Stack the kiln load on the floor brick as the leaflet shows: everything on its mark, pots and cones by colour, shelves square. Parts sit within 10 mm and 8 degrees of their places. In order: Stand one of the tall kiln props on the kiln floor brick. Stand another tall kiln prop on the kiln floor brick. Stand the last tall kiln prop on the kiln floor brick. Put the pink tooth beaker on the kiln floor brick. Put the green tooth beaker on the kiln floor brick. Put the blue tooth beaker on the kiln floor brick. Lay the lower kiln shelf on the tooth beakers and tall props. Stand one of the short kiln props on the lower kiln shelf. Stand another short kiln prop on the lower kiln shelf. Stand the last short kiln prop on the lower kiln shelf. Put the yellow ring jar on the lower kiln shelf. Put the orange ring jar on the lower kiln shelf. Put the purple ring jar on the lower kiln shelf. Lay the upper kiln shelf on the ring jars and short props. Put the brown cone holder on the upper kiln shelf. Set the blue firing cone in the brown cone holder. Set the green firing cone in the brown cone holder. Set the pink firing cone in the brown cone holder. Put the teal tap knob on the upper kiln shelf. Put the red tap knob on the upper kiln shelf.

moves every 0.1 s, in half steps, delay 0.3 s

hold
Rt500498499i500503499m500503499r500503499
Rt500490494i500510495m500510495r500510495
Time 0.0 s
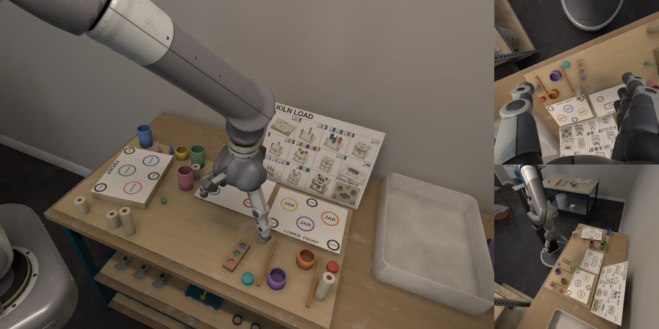C542 R505640372500600500431500573152t500408676i530590678m500590678r470590678e431514339

Rt500481487i500520488m500520488r500520488
Rt500476482i500524484m500524484r500524484
Rt500480484i500519486m500519486r500519486
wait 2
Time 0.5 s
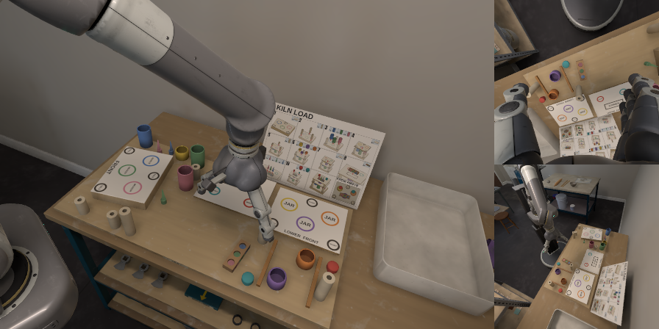C542 R505640372500600500431500573152t500397669i530604671m500604671r470604671e431514339

Ri500502499m500502499r500502499
Rt500500501i500499501m500499501r500499501
R510492498t500509509i500489507m500489507r500489507
R522478495t500513511i500487508m500487508r500487508
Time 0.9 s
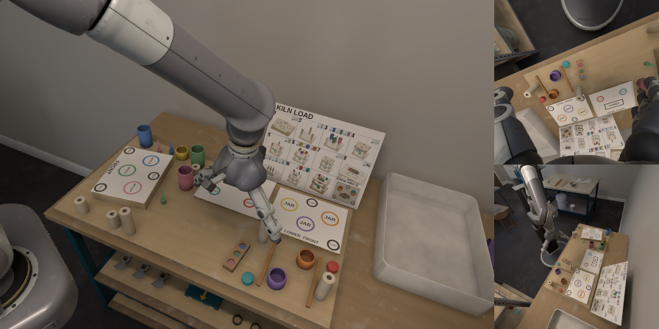C542 R505640372500600500431500573152t500381656i530617661m500617661r470617661e431514339

R550490488t500516512i500489507m500489507r500489507
R585522481t500517511i500490507m500490507r500490507
R606550478t500514509i500488508m500488508r500488508
R612564477t500511508i500488508m500488508r500488508
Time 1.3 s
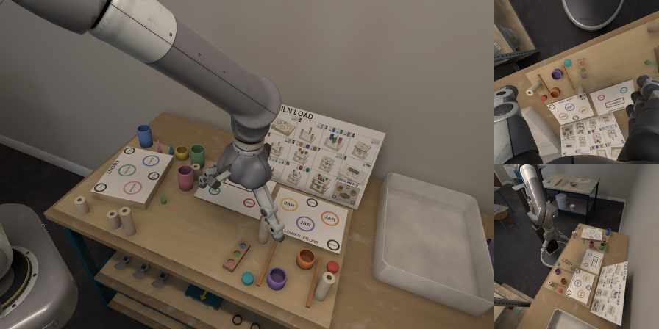C542 R509637371500600500431500573152t500388664i530608667m500608667r470608667e431515339

R609568475t500510505i500488506m500488506r500488506
R606572475t500514503i500488504m500488504r500488504
R607576476t500515501i500488502m500488502r500489502
R606576478t500507499i500488500m500488500r500488500
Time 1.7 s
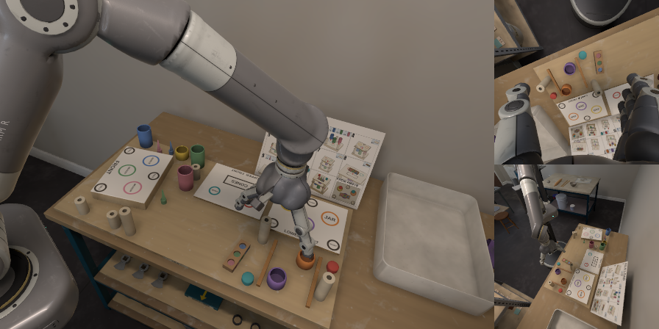C542 R534650365499600500431500573152t500404675i530593676m500593676r470593676e454528346

R602576479t500508500i500489500m500489500r500489500
R595574478t500506500i500489500m500489500r500489500e574594500
R575566483t500506500i500488500m500488500r500488500
R552552489t500505500i500489500m500489500r500489500
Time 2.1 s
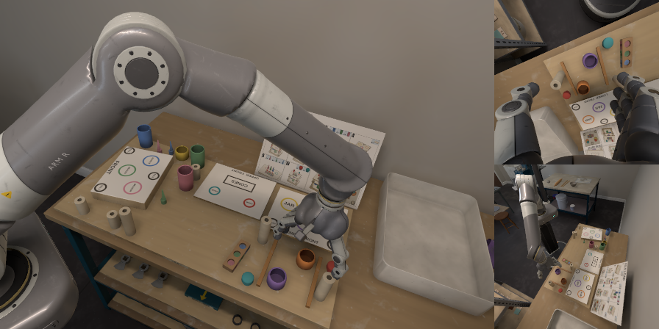C542 R555665361499600499431499573138t500418676i530579678m500579678r470579678e470542346

R528534495t500506500i500489500m500489500r500489500
R511518499t500508499i500488500m500488500r500488500
R503508503t500509499i500488500m500488500r500488500
R499504502t500510499i500488500m500488500r500488500
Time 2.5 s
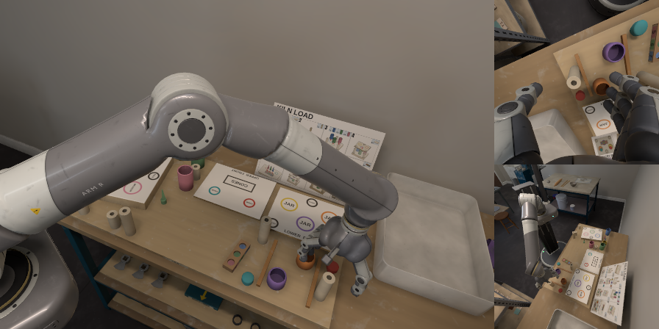C542 R569679357499600500431500573115t500425677i530564678m500564678r470564678e484562345

Rt500510500i500488500m500488500r500488500
Rt500511500i500490500m500490500r500490500
Rt500511500i500495500m500495500r500495500
Rt500511500i500497500m500497500r500497500
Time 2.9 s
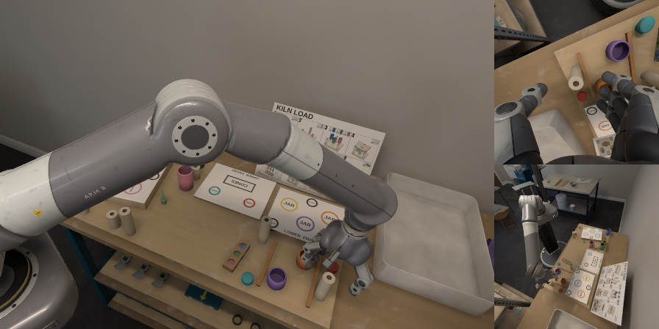C542 R570680357500600500431500573090t500436676i530549678m500549678r470550678e484563345

Rt500511500
Rt500501500
Rt500510499i500493499m500493499r500493499
Rt500503500i500499500m500499500r500499500
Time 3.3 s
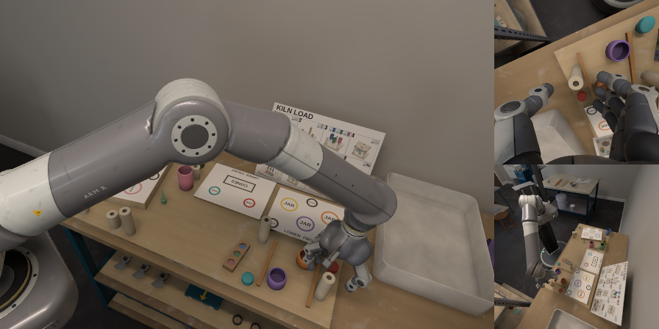C542 R570680357500600500431500573074t500446676i530544678m500544678r470544678e484562345

R500502500t500507500i500498500m500498500r500498500
R500520500t500510500i500495500m500495500r500495500
R500544500t500505500i500495500m500495500r500495500
R500552500t500505500i500495500m500495500r500495500
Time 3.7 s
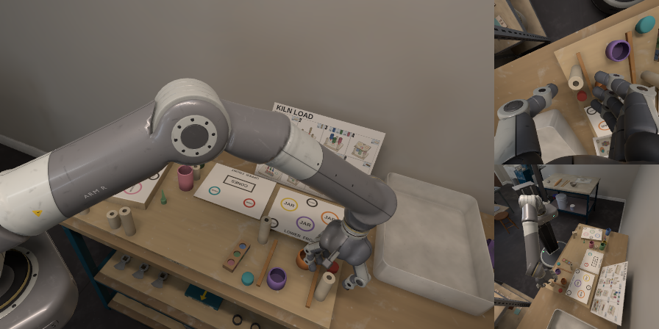C542 R570680357500600500431500573064t500453676i530541678m500541678r470541678e484562345

R500548497t500503500i500499500m500499500r500499500
R498528499t500513498i500494499m500494499r500494499
Rt500501500i500499500m500499500r500499500
Rt500510498i500494499m500494499r500494499
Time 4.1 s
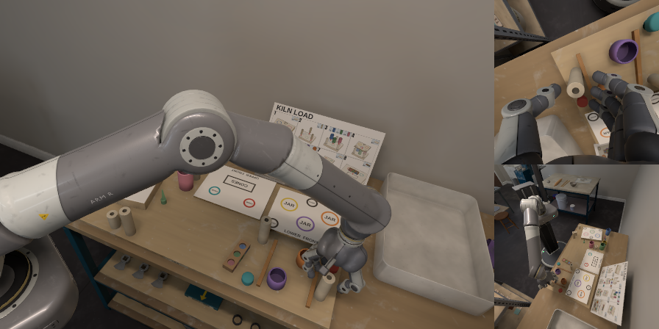C542 R570689357500600500431500573053t500459676i530536678m500536678r470536678e486567346

R500500500t500497501i500501501m500501501r500501501
Rt500501501i500499501m500499501r500499501
Rt500507501i500491501m500491501r500491501
Rt500511500i500488500m500488500r500488500
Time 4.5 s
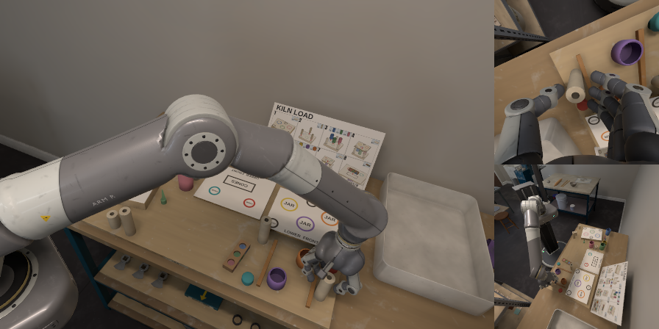C542 R570691357500600500431500573041t500467675i530532678m500532678r470532678e487569346

Rt500505499i500497499m500497499r500497499
Rt500513496i500495498m500495498r500495498
Rt500522491i500491496m500489495r500491496
Rt500525490i500488496m500484495r500488496
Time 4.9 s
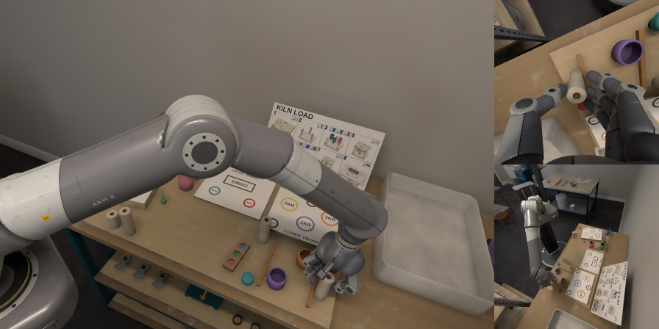C542 R570691357500600500431500573031t500472676i530524678m500526679r470524678e487569346

Rt500523491i500488497m500479494r500488497
Rt500518492m500474492
Rt500517493i500495499m500471491r500495499
Rt500515494i500498500m500471491r500498500
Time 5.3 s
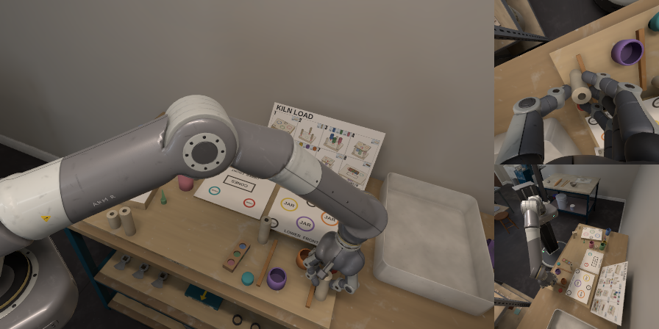C542 R570691357500600500431500573027t500481673i530515674m500531679r470516674e487569346

Rt500512496i500500501m500477494r500500501
Rt500510497i500502502m500478495r500503502
Rt500508497i500503501m500480495
Rt500506498i500504501m500481495r500504501
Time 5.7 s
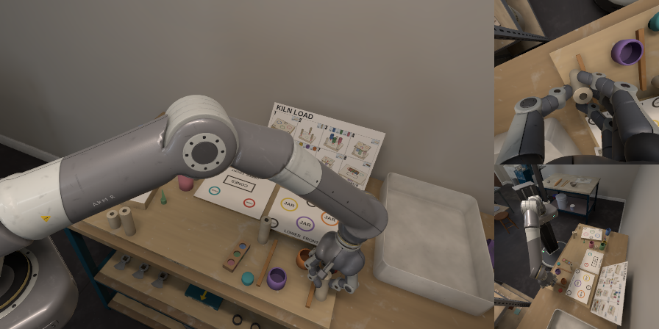C542 R570691357500600500431500573027t500482673i530509674m500532679r470510674e487569346

Rt500504499i500505501m500483496r500504501
Rt500503499m500484496r500504501
Ri500503501m500484496r500503501
R500500500m500482495
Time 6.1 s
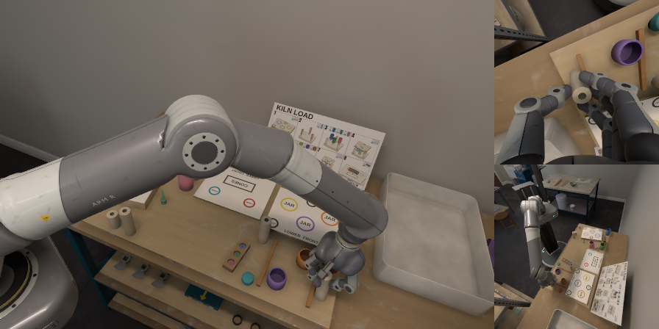C542 R570691357500600500431500573028t500480674i530513675m500531680r470513675e487569346

R500488500t500508498i500500501r500501500
R500468500t500510497i500499500r500499500
R496438502t500511497m500483495
R489412507
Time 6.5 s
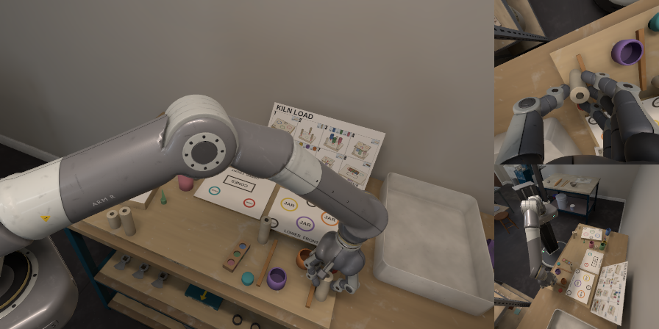C542 R570690357500600500431500573028t500476675i530516676m500528679r470516676e487568346

R474396518t500509497m500486496e460432510
R457394532t500508498i500501500m500487496r500501500
R434410549t500506498
R417430560m500488496r500502500
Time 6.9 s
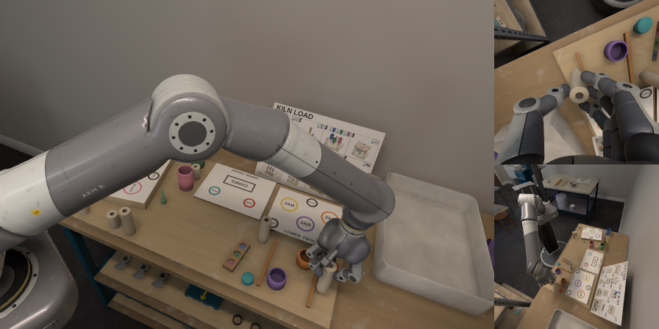C542 R567673359500600500431500573028t500477676i530515676m500528680r470515676e481557346

R405456568t500505499i500502501r500502501
R399478572t500506498m500486495
R395494576t500507498i500501500r500500501e436460532
R397504575m500487497e440468533
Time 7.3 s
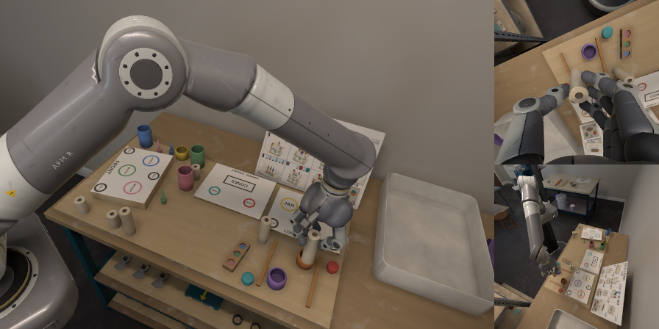C542 R553658369501600500431500573028t500476676i530516676m500528679r470517676e470543349

R397508575m500487497r500499500e444474528
R397510575e447478525
R397508575t500507498m500489497e448482524
R397508575t500506498r500501499e448484524
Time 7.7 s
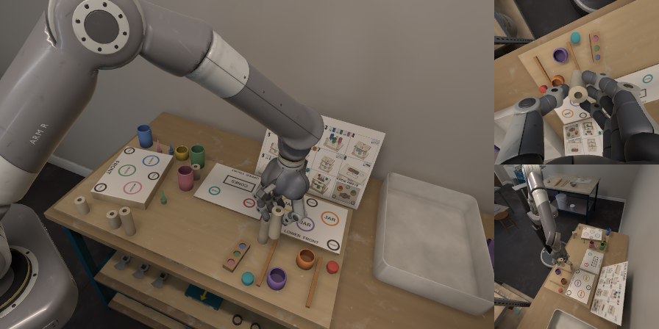C542 R530658386501600500431500573028t500475676i530517677m500527679r470517677e455534355

R396510572r500501500e451488524
R396508572e452490525
R398508573t500507498m500487496e452494525
R398508573t500508498r500499500e454498526
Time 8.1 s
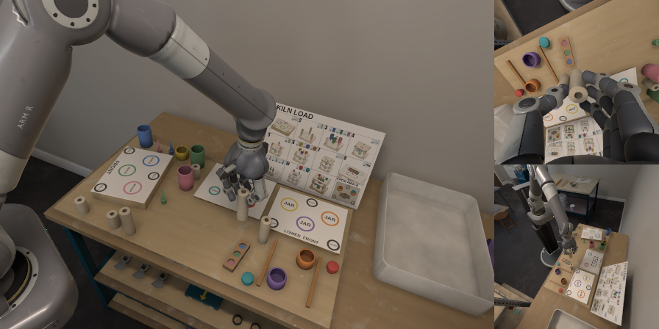C542 R507660403500600500431500573028t500475676i530517676m500527679r470517677e443529361

R398510573e454500526
R398508573e455502528
R395508573t500507498m500489497e454506529
R397508575t500506498r500501500
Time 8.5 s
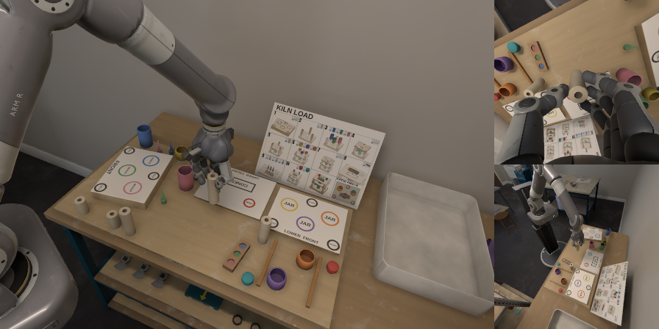C542 R485662419500600500431500573028t500475676i530517676m500527679r470518677e432528367

R398510573
R398512573t500505498i500501501
R399514572
R399518572t500506498m500488496e452526538
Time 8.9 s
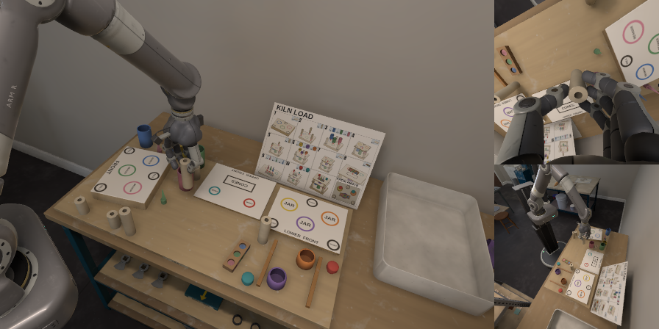C542 R462664436500600500432500573028t500475676i530517676m500527679r470517677e422529373

R406526567t500508498i500499500m500487496
R415532559r500499500
R444534541502500501500
R471534522m500489497
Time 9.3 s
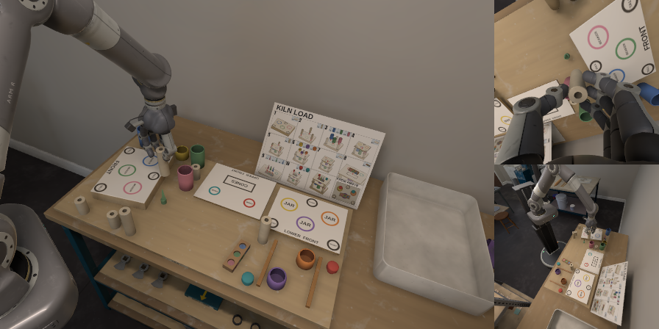C542 R440668452500600499431501573028t500475676i530518677m500526679r470518677e412534382

R489526507t500507498
R499516502t500506498m500490497r500501500
R501508498t500505498i500501500
Rm500491497r500502500
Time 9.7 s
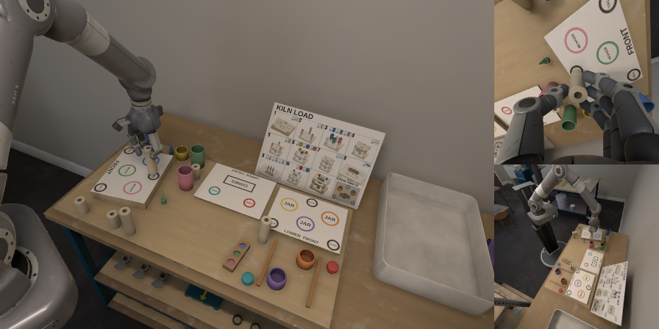C542 R429676460500600500431500573028t500475676i530517677m500527679r470517677e407542390

Rr500501500
Rt500507498m500488497
Rt500510497i500498499m500487496r500498499
R500498500t500511497i500497499m500486496r500497499
R501502498t500507498i500499500m500492498r500499500
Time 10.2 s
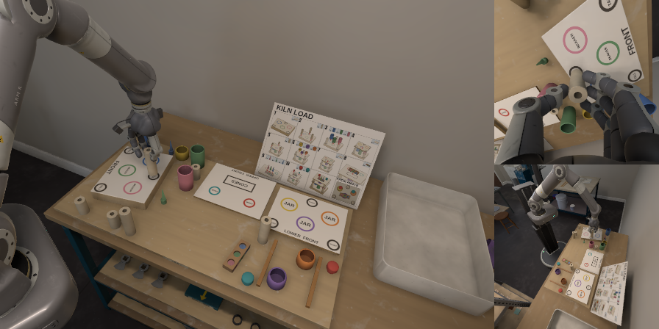C542 R429678460500600500431500573029t500475676i530518677m500527679r470519677e407542390

R505512497500500503500t500501500i500501501m500498500r500501501
R507518495500500506500t500498500i500503501m500501500r500503501
R504514498t500496500i500504500m500502499r500504500
R498506499t500496500i500505500m500503499r500505500
R498502499t500493499i500509500m500505499r500508500
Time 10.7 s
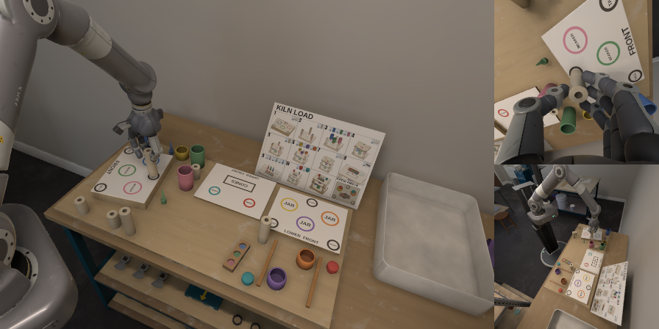C542 R429680459498600500431499573030t500475676i530517677m500528680r470518677e409543391

Rt500487500i500517501m500512500r500516501
Ri500516501m500509500r500515501
Rm500505499
Rr500505500
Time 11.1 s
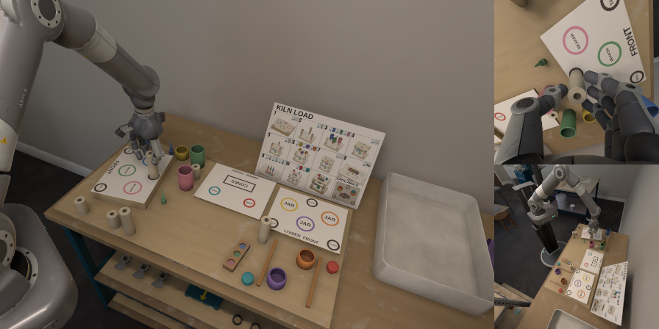C542 R429681459497600500431498573039t500469676i530524677m500532679r470525677e410544391

hold
R500492500t500495500i500505500m500505500r500506500
R501470498i500505500
R501442498m500504500
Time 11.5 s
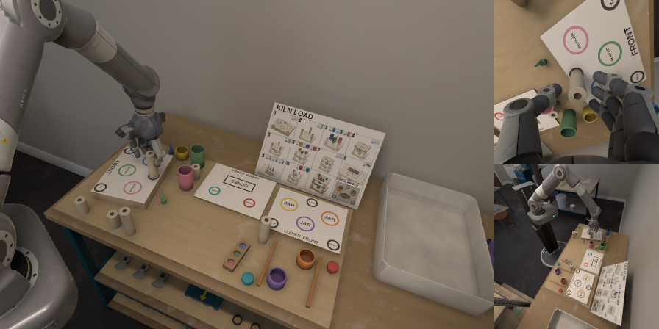C542 R429681459497600500431498573055t500460676i530538678m500539678r470537678e410544391

R503412497e486458464
R520408488
R557438467
R594476449
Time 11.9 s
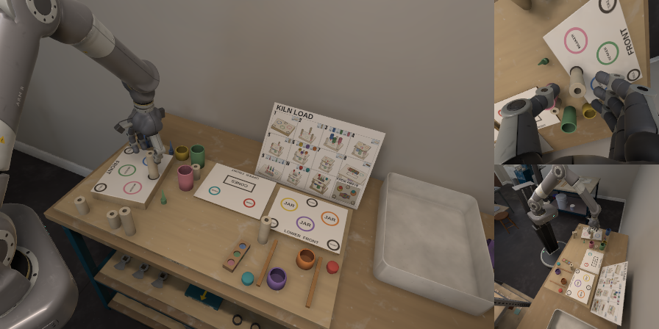C542 R430674459497600500432498573063t500456676i530542678m500543678r470542678e409540388

R612504440498500499500
R611516437
R609518438
R611516437e549504489
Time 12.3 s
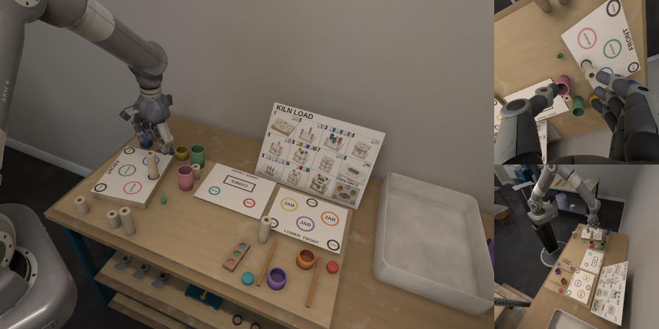C542 R445661451498600501431498573064t500456676i530543678m500543678r470543678e415532379

R611516437
R610518439
R610518439500500497500
R610518439
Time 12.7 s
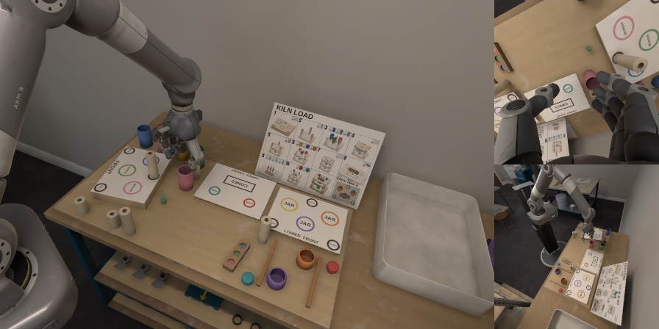C542 R466664439498600500431498573064t500455676i530543678m500543678r470543678e424532376

R610518439
R610518439
R610520439e557528488
R607522439
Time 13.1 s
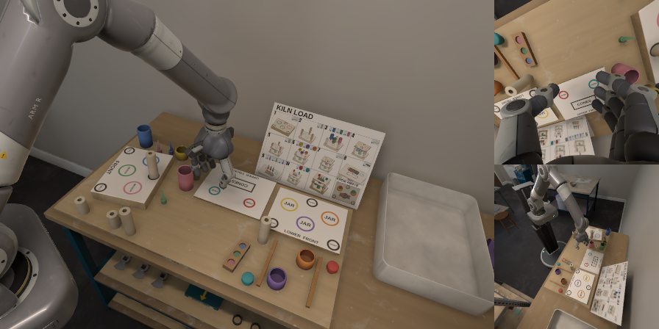C542 R493669423499600500431499573065t500455676i530543678m500543678r470543678e441536372

R599524443500500497500
R587524451
R562524464
R538522480
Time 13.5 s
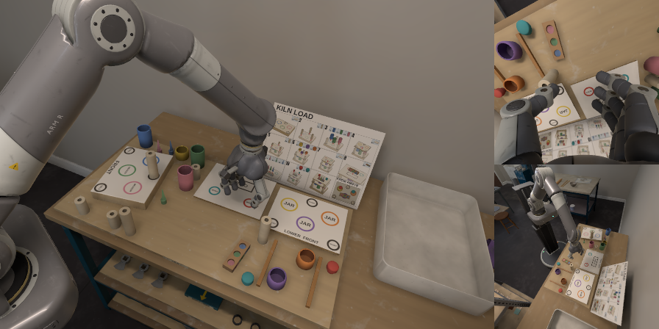C542 R514673411498600500431499573065t500455676i530543678m500543678r470543678e451541370

R516516493
R504512498
hold
hold
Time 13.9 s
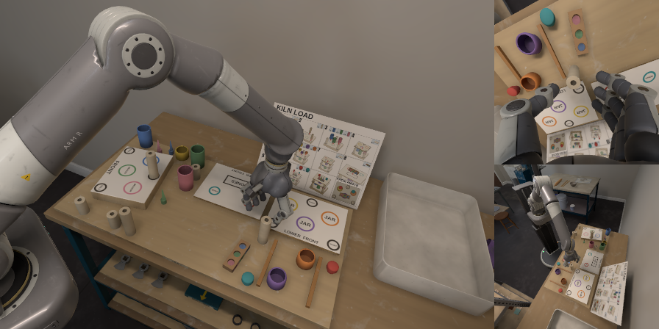C542 R529678403499600500431499573065t500455676i530543678m500543678r470543678e461547367

hold
R500524497t500507500i500493500m500493500r500493500
R500550497t500513500i500488500m500488500r500488500
R500556497i500488500m500488500r500488500
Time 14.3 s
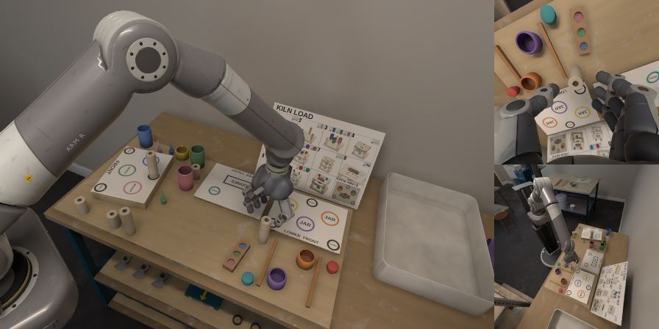C542 R529680403500600500431500573065t500455676i530543678m500543678r470543678e462548367

R501544498t500513499i500487500m500488500r500488500
R498524499t500513499i500488500m500488500r500488500
Rt500506500i500494500m500490500r500495500
Rt500502500i500495500m500495500r500495500
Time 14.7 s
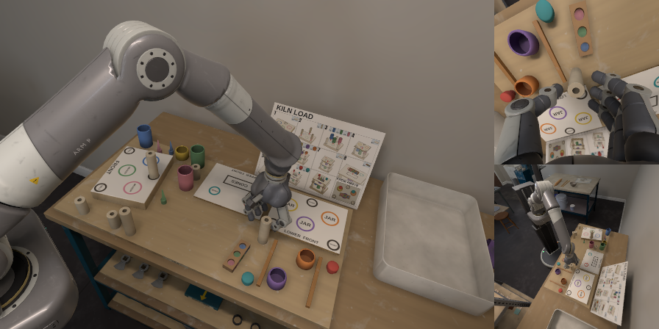C542 R530688402500600500431500573046t500465677i530533678m500534678r470533678e465553369

Rt500506498i500498499m500497499r500498499
R499498502t500517494i500492498m500492497r500493498
R497484500t500527489i500488496m500486495r500488496
R492464501t500527489i500488496m500482494r500488496
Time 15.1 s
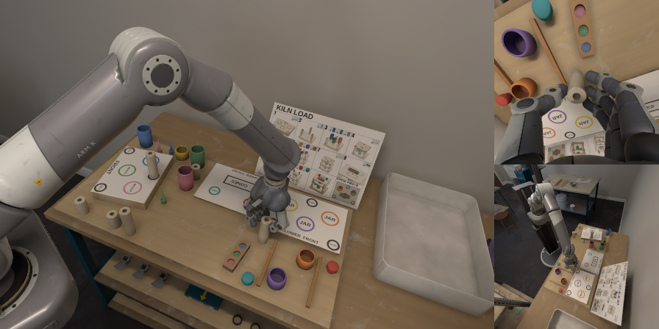C542 R529691402500600500431500573031t500472677i530523678m500526679r470524678e466554369

R469444508t500522491i500491497m500476493r500491497e462456502
R440434517t500515494i500496499m500476493r500496499
R410442525t500510497i500500501m500477494r500501501
R392458528t500505499i500504502m500480495r500504502
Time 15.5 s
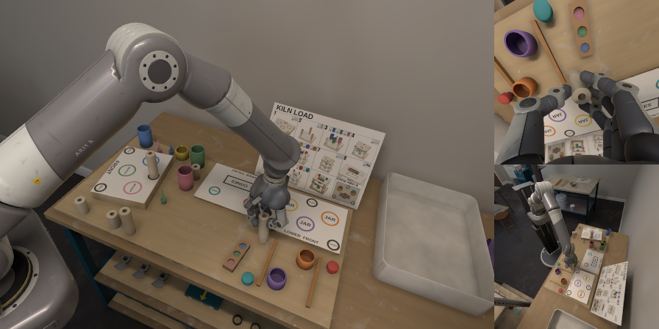C542 R529688402500600500431500573027t500481674i530512675m500532680r470513675e464552368

R382472530t500502499i500506502m500482495r500506502
R379480533t500501500i500506502m500484496r500506502
R378488535t500501500i500505502m500486497r500505502
R379492533t500502499i500504501m500488497
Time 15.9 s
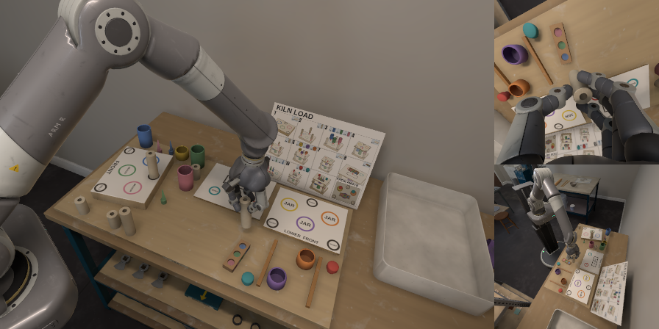C542 R510676407500600501431500573028t500481674i530510675m500532680r470511675e450538369

R378492532t500503499r500502501e428478510
R376492534
R376492534m500488496
R378494532t500507498i500499500
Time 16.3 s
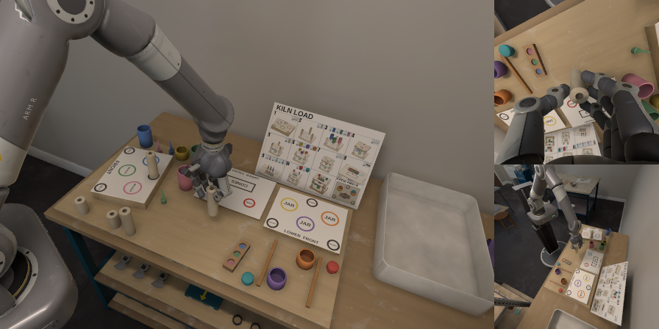C542 R484673415500600500431500573029t500476676i530516677m500528680r470517677e435530369

R379494533500500500500r500499500
R378494532t500509497m500488496
R379492534
R379492534m500488497
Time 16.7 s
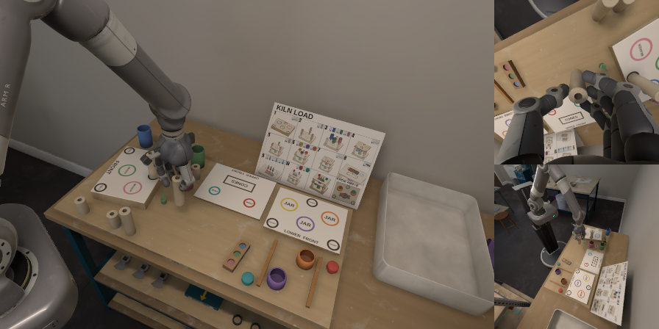C542 R457671423500600500431500573029t500475676i530517677m500527679r470518677e420526371

R378494532t500508498e437502506
R378496532
R378500532
R380502532t500506498m500489497r500501500
